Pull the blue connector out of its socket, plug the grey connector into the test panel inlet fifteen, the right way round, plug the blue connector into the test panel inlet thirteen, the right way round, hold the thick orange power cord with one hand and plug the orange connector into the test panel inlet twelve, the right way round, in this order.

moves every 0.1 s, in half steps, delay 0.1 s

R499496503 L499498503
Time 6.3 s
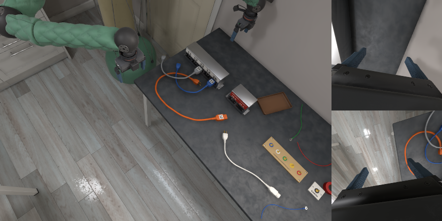C566 R476698380500600500579500561110e355658413 L625723471500600500579500562110e527589495

B501499499
B503497498
B506494495
B509491492
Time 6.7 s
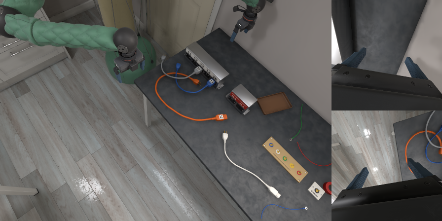C566 R475698379500600500579500561110e354658412 L624723469500600500579500561110e526590494

B512488490
B514485488
B517482485
R500496504 B520480483
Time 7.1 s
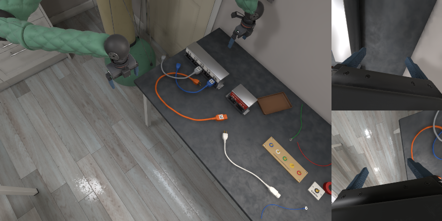C566 R467698370500600500581500559110e348658408 L619723456500600500581500559110e523590485

L500496504 B522477481
B524475479
B525473478
B528471476
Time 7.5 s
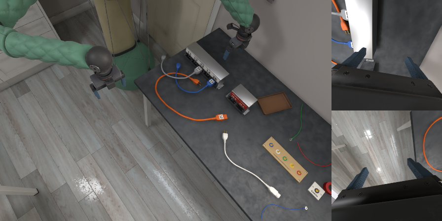C566 R453699356500600500584500554110e337658401 L609723433500600500584500554110e515590469

B529470475
B530468473
B530467473
B531467473
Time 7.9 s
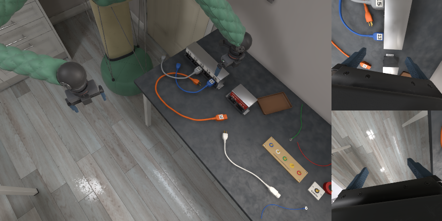C566 R433698338500600500588500548110e321658392 L594723404500600500588500548110e503590447

B531468474
B531468473
B530468473
B529469474
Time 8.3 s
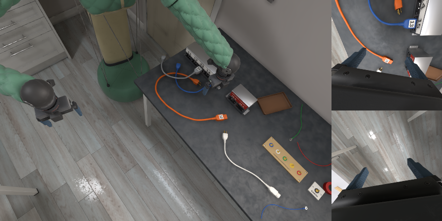C566 R410698321500600500591500541110e303658383 L577723374500600500591500541110e489589424

B528471476
B527472476
B525473478
B524475480
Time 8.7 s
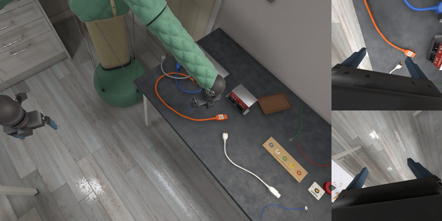C566 R387698306500600500594500534110e282658375 L556723346500600500594500534110e471589400

B522477481
B519480483
B517482485
B514486488
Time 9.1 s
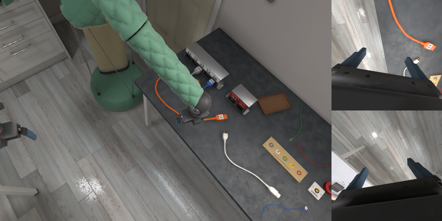C566 R372698298500600500596500529110e272658372 L544723330500600500596500529110e462589389

B511489490
B508491493
B505494496
hold
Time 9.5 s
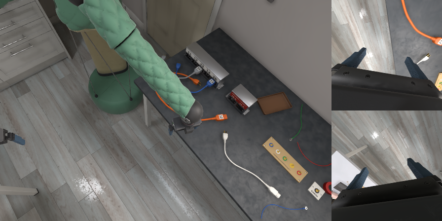C566 R364698294500600500596500527110e265658370 L536723322500600500596500527110e455589382

hold
hold
hold
hold
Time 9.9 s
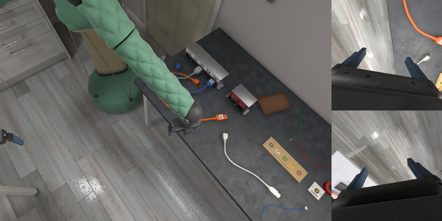C566 R363698293500600500596500527110e264658370 L536723321500600500596500527110e454589381

hold
R527502516503504501500 L514496529500488500497
R561508533506508501495 L529492562500474500491
R594514550508512502500 L545488595500460500500e514490503
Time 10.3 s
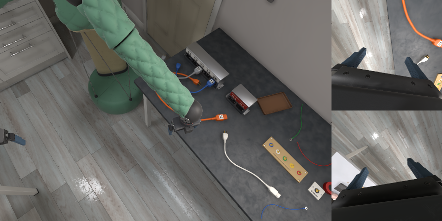C566 R369700296500600502597500524110e267659368 L538722327500600500594499535106e454588381

R607518558511516503492 L553488611500452500489e519486504
R615520563511516503500 L556486616500448500500e521488503
R616522562513516501497 L554486617500448500495e522492501
R614522558513516501500 L551488616500448500500e526494500
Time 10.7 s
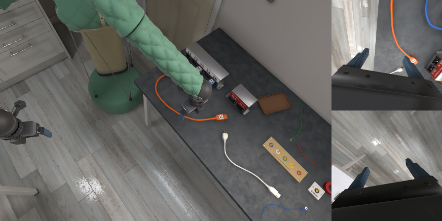C566 R389703307499600509599500514099e276662361 L547720347500600500578500562090e458583384

R613522559513516501497 L551488616500448500494e532496499
R614522561512516500500 L553488615500450500500e537498498
R616520562512518500497 L555486619500448500495e541498498
R616520562512518500500 L554488620500448500500e546502498
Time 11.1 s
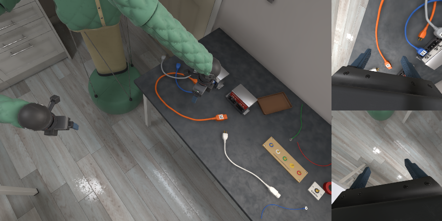C566 R415710320500598519600500501093e297669349 L559718373500600500546500589079e467577386

R618520561512516497497 L554488620500448500494e551502499
R618522561512516497500 L555488619500448500500e556504498
R615522560513516499497 L554488617501450502495e560506498
R615520560511516498500 L553486615503450501500e563508499
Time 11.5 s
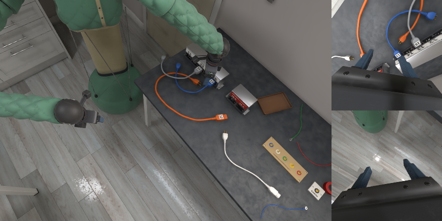C566 R439714332503596528599500489087e315675343 L570716398500600499510501599068e479575388

R616522562511516498497 L552488618502448499494e567508501
R619520562512518497500 L554488620500444500500e569510502
R618520561511518495497 L552492618500442500492e575516503
R617520559511516495500 L552506614500438500500e582528499
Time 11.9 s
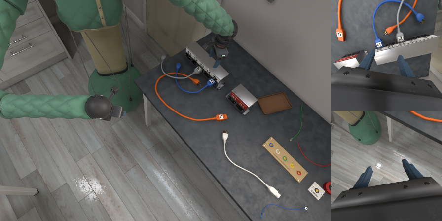C566 R461719343507594534598500478081e330680341 L580714419500600500476500597054e490573390

R614520558511516495497 L544524600502438499500e581542494
R614522558511516495500 L527544563502450499500
R615522560511518495497 L511550526502466499500
R613520557510518494500 L498532504500484500500
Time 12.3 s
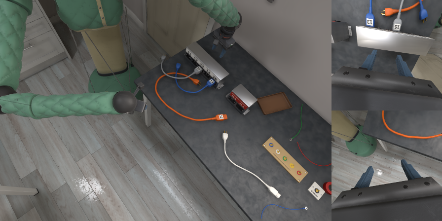C566 R488724357514590541594501465075e355689341 L588722435500600500439500579054e508581390

R614520558510518494497 L493510500499494498497
R614518558510516494500
R611518558510516494497
R615520560509518492500 L499496503
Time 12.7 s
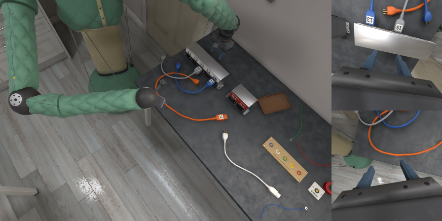C566 R509728367522586546590501456069e369694344 L588724435500600500437500578051e509582390

R616520557509518492497
R615520556509518492500
R616520557511518491496
R616520557510520489500
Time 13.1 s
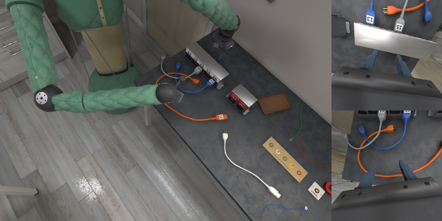C566 R534733379531582548584501445062e389701350 L588724435500600500437500578051e509582390

R615520556510520489497
R615520556508520490500
R616522557510520489496
R612528555510520489500
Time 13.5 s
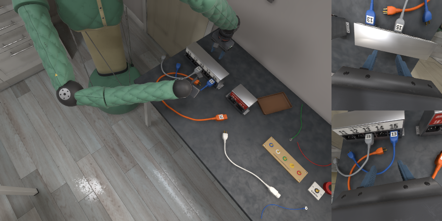C566 R558738391543576550575501434055e407706360 L588724435500600500437500578051e509582389

R605534555510522489497
R581538546509522488500
R551536532507518489500
R521524515
